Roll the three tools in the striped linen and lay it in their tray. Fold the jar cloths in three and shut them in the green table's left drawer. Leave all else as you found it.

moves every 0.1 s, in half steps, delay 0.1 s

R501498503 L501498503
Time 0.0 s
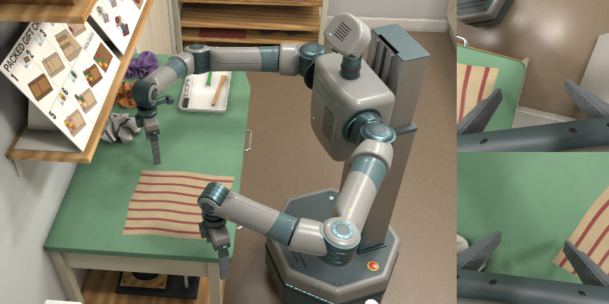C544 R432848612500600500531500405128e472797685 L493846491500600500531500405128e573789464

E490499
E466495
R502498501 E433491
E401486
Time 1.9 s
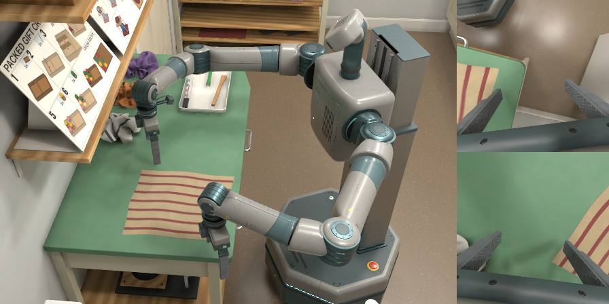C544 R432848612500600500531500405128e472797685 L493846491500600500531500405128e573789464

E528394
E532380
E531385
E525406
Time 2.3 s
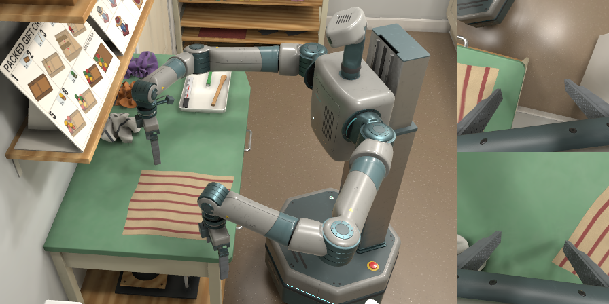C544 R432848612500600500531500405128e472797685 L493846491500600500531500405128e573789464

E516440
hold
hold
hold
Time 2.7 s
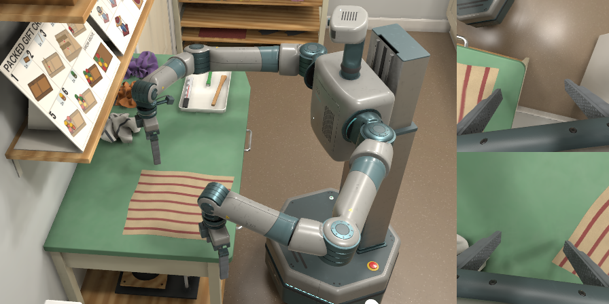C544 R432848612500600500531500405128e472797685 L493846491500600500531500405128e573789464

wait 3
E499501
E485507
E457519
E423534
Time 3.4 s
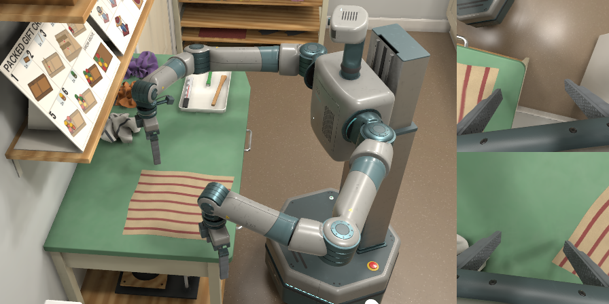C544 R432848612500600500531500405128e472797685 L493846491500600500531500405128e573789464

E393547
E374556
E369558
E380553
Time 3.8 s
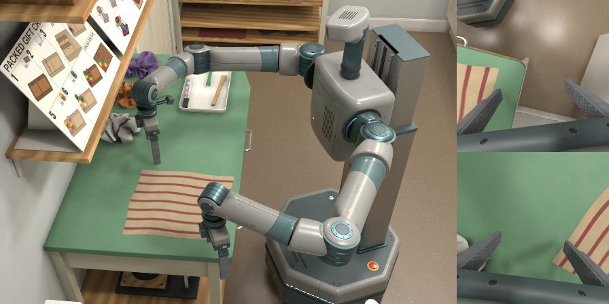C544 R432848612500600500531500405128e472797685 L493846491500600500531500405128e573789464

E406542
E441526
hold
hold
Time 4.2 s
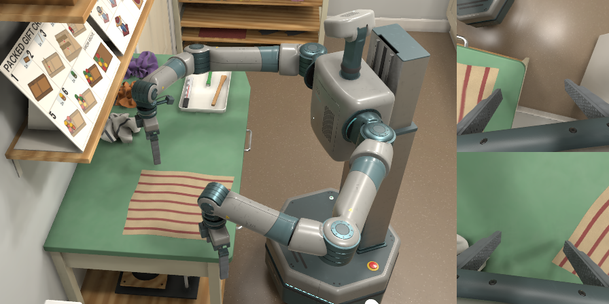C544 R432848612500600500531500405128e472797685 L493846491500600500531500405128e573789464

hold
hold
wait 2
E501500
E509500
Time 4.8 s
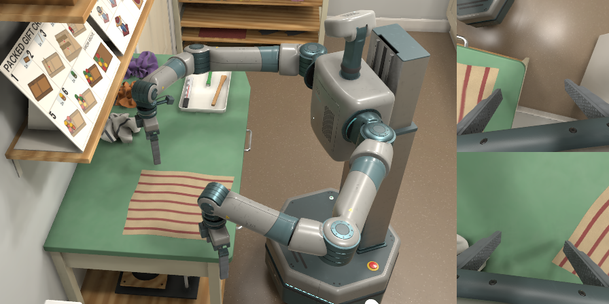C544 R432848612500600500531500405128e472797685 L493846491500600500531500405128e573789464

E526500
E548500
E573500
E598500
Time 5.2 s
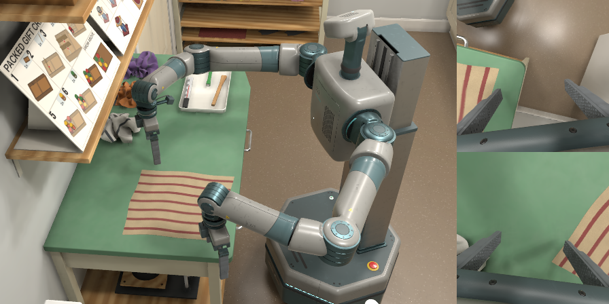C544 R432848612500600500531500405128e472797685 L493846491500600500531500405128e573789464

E620500
E639500
E655500
E667500
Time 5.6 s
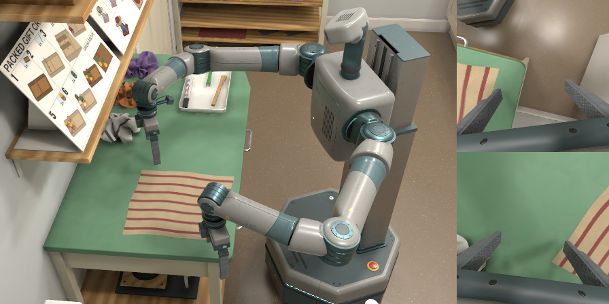C544 R432848612500600500531500405128e472797685 L493846491500600500531500405128e573789464

E675500
E678500
E677500
E672500
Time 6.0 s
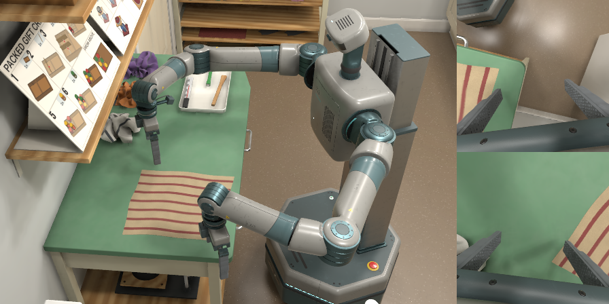C544 R432848612500600500531500405128e472797685 L493846491500600500531500405128e573789464

E663500
E650500
E633500
E612500
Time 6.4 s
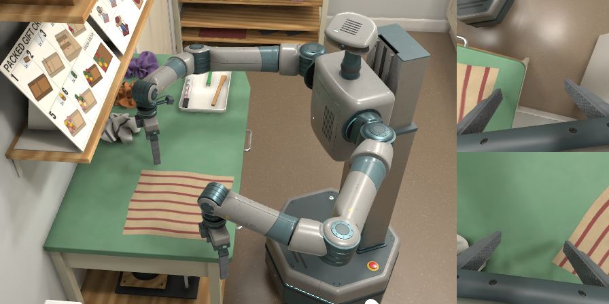C544 R432848612500600500531500405128e472797685 L493846491500600500531500405128e573789464

E589500
E564500
E538500
hold
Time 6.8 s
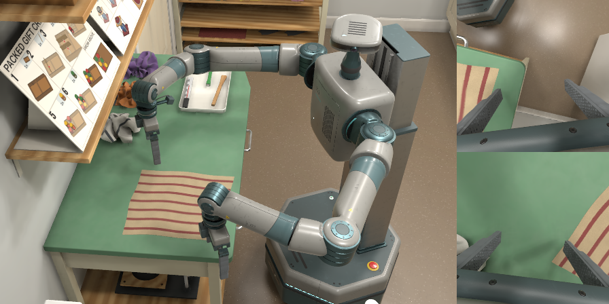C544 R432848612500600500531500405128e472797685 L493846491500600500531500405128e573789464

hold
hold
hold
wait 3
B501504492
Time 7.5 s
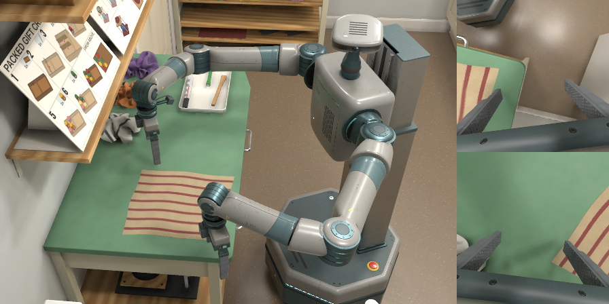C544 R432848612500600500531500405128e472797685 L493846491500600500531500405128e573789464

B502510478
B504518463
B506524450
B508529439
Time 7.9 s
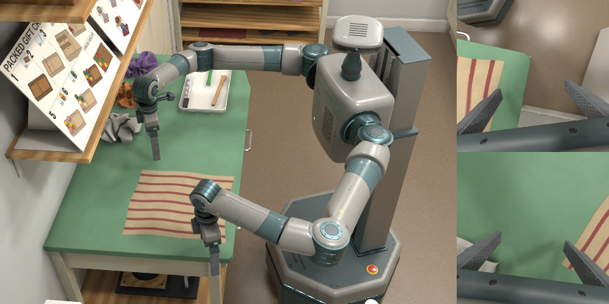C544 R432848619500600500525500403128e477797689 L485846495500600500525500403128e563790463

L502498499 B508531434
B508532433
B508530436
B507526443
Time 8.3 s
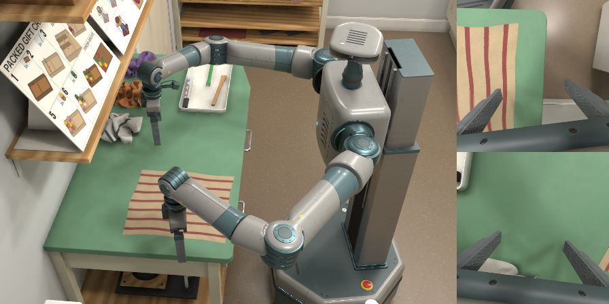C544 R435848641500600500505500400128e492797701 L463846509500600500506500400128e533790462

B506521454
B504514469
B502506485
hold
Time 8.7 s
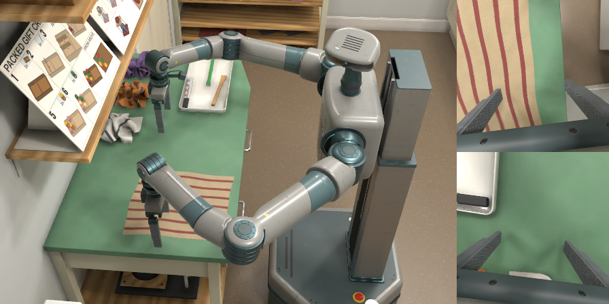C544 R439848656500600500491500400128e505797708 L448846521501600500491500400128e511789466

hold
hold
hold
hold
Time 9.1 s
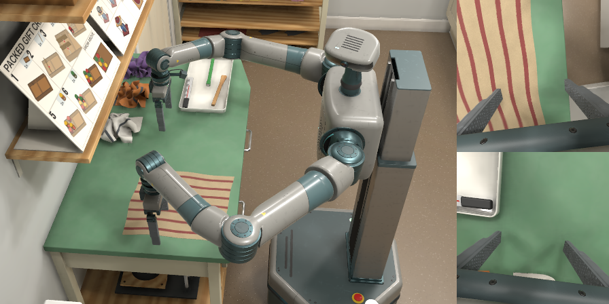C544 R439848657500600500490500400128e505797709 L448846523500600500491500400128e510789466

E489503
E467509
E437518
E406526
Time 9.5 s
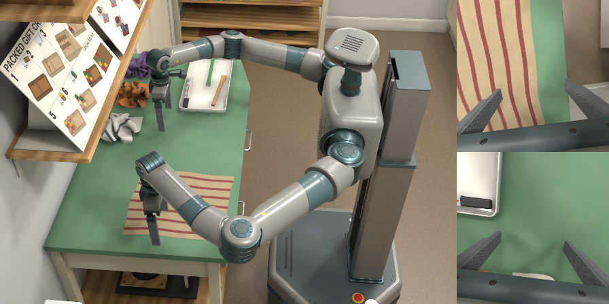C544 R439848657500600500491500400128e505797708 L447846522500600500491500400128e510789466

E379534
E359539
E347542
E344543
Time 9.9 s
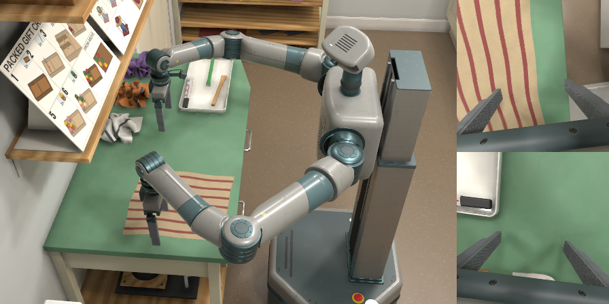C544 R439848657500600500491500400128e505797708 L447846522500600500491500400128e510789466

E351541
E367537
E391530
E422521
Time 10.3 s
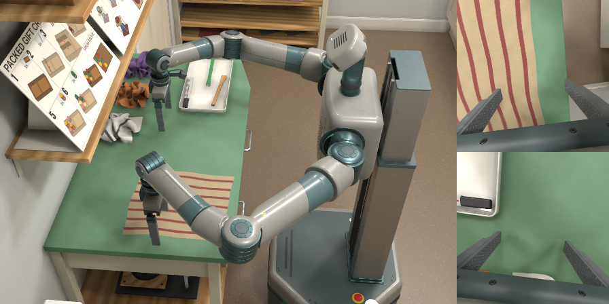C544 R439848657500600500491500400128e505797708 L447846522500600500491500400128e510789466

E455512
hold
hold
hold
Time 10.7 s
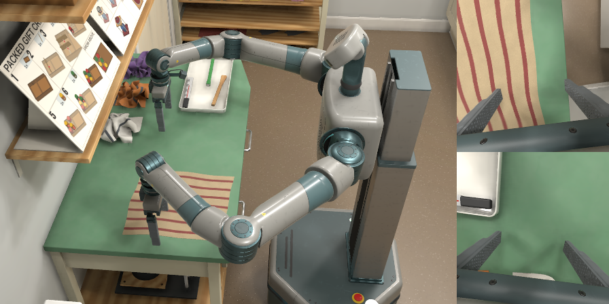C544 R439848657500600500491500400128e505797708 L447846522500600500491500400128e510789466

hold
hold
hold
R506496504500504500460 L505494496500500500460
R511492508500510500460e503488507 L506492490500500500460
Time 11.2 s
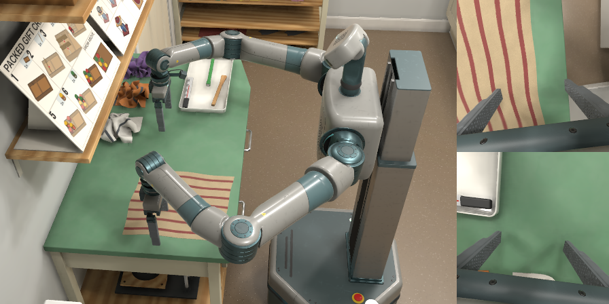C544 R439848657500600500490500400126e505797708 L447846522500600500491500400128e510789466

R516488515500518500460e509478518 L511488481500500500460
R518486520500524500462e515480522 L515486475500500500460
R523484525500532500500e516486525 L518482467500500500467
R527482529498538501500 L518480463
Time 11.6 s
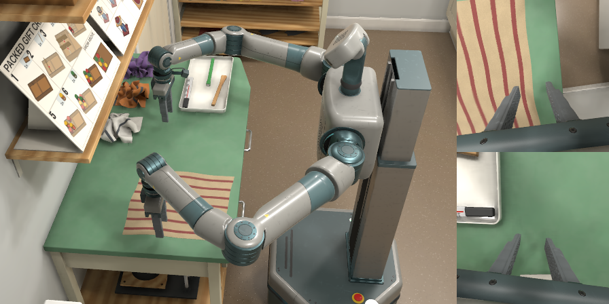C544 R442846660500600500479500402050e507794711 L449845519500600501491501400050e512789464

R530478530500540500500 L521478459
R532478531500540500500 L520476457
R532478529500540500500e521480530 L520476457498502501500
R531480532500542500500e524470533 L520478457
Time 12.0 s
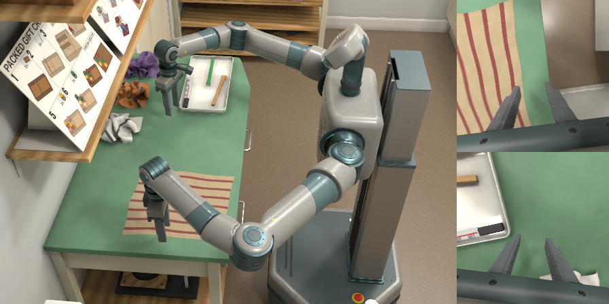C544 R447843665500600500455500411050e510793718 L452841511500600501491501400050e517788459

R528480536499542498500 L521480459
R526484536499542498500 L521482459
R521490541499540498500 L520486462
R518496542500540500500 L518490463
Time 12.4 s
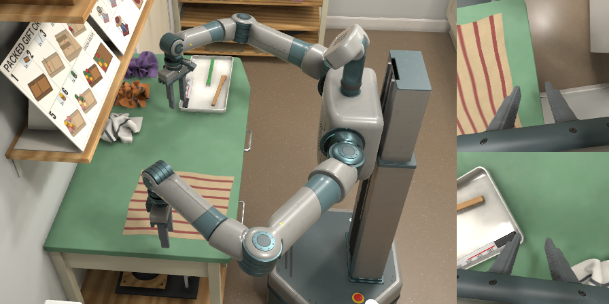C544 R451840671500600500433500426050e515788724 L456838503500600500490500400050e523788455

R515498546500540500500 L519492465
R513498547500542500500 L517494465
R513500547500542500500 L517494465
R513500547500542500500 L517494465
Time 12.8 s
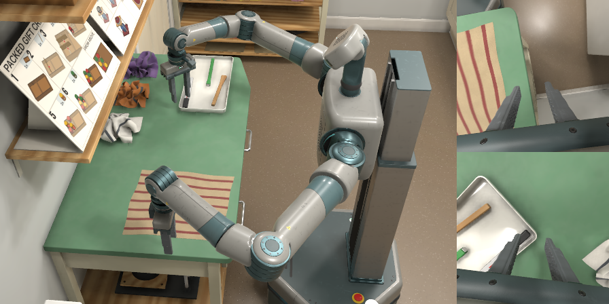C544 R454840679500600500416500445050e520788729 L458837497500600500490500401050e527788451

R513500547500540500500 L517494465
R513498547500540500500 L517494465
R513500547500540500500 L517494465
R512500545500542500500 L518494467
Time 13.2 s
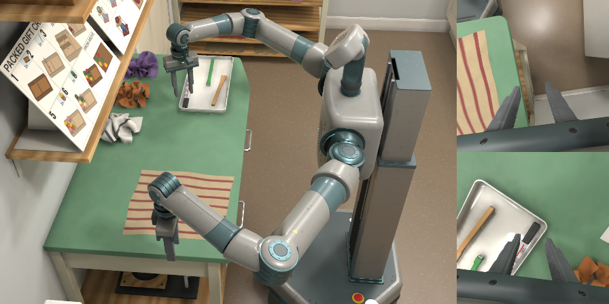C544 R456840687500600500405500469050e524789734 L461836490500600500490500400050e532788448

R513500547500542500500 L518494467e523496487
R512498545500540500500 L518494467
R512498543500536500500 L516494468
R510500535500530500500 L514496473
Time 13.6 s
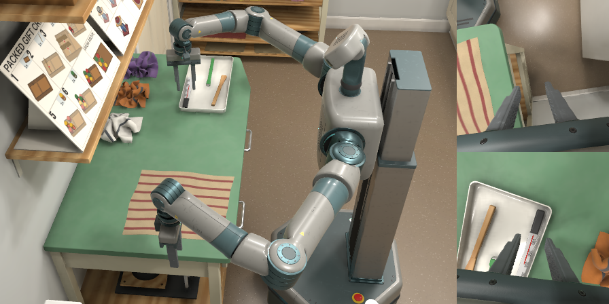C544 R458840696500600500400500494050e529789739 L464836484500600500490500401050e537788446

R508500527500524500500 L510496480
R505500520500518500500 L508496485
R503498512
hold
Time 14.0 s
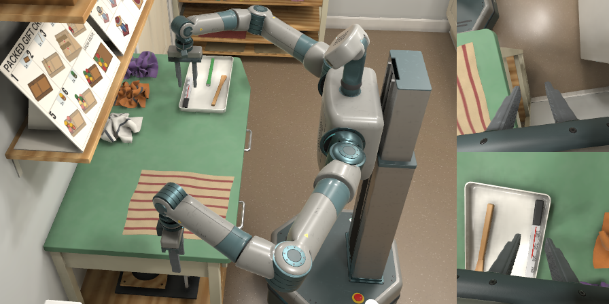C544 R459840700500600500400500509050e532790741 L466835480500600500490500400050e540788444

R504498503
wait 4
R503498501 L503496501
R504496503 L504496503
hold
hold
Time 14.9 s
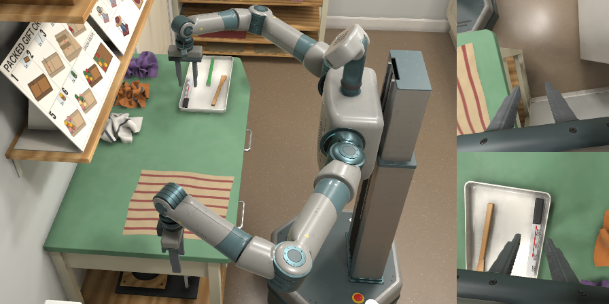C544 R459840701500600500400500510050e532789741 L466835480500600500490500401050e540788444

hold
R504504500500500500490
R509510500
R512518501501498502500
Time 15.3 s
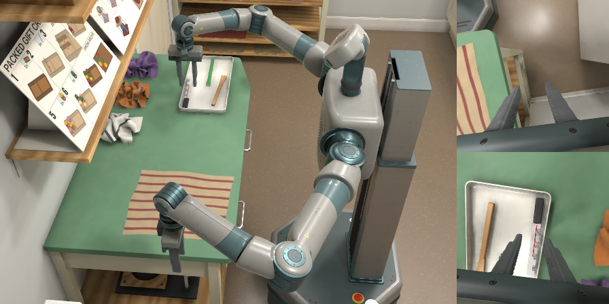C544 R459840701500600500400500509040e532789742 L466835480500600500490500400050e540788444

R514524502
R516530501500496500500
R517536503500496500500
R514538502
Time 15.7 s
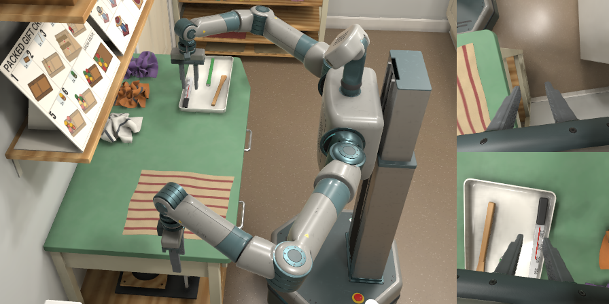C544 R461844701500600500400500508040e534792743 L466835480500600500490500400050e540788444

R510534502
R507526501
R503518501
hold
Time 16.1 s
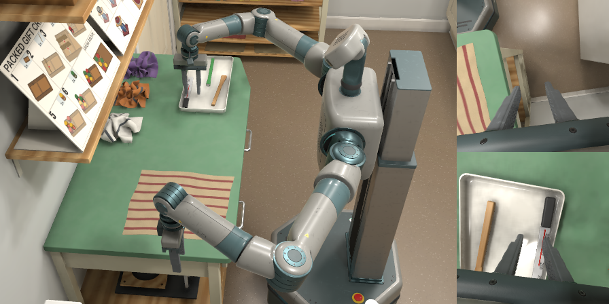C544 R463851701500600500400500507040e536795745 L466835480500600500490500400050e540788444

R500502500
hold
hold
hold
R503502501
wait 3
R503500501
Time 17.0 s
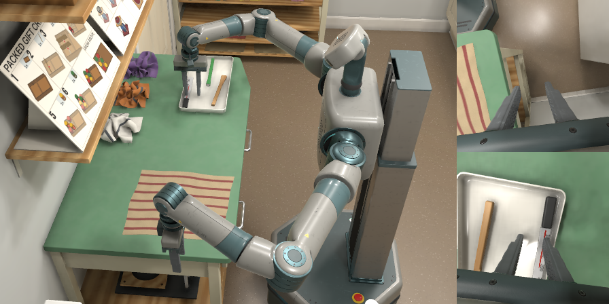C544 R463852701499600500400499507040e536795745 L466835480500600500490500400050e540788444

hold
R503502501
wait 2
R504502500
R506500499
R511500499
R513502500
R516502501
R518502500
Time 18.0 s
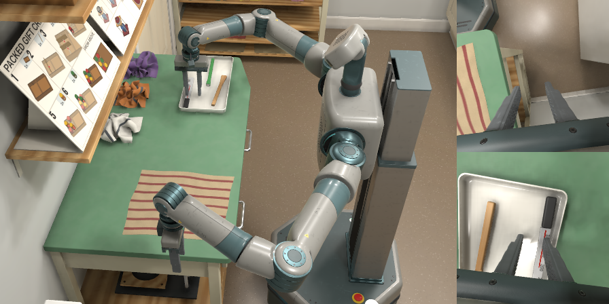C544 R464852701499600500400499507040e537795745 L466835480500600500490500400050e540788444

R518500500
R518502500
R518502500
R515502499
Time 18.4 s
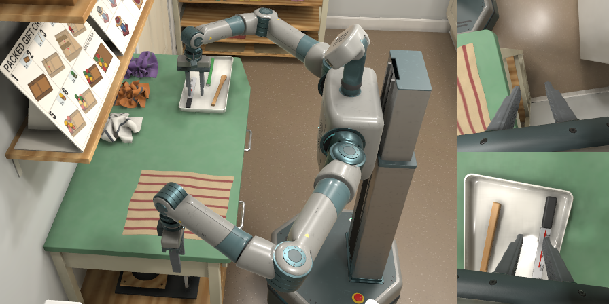C544 R467852701499600500400499507040e538795746 L466835480500600500490500400050e540788444

R512502501
hold
hold
hold
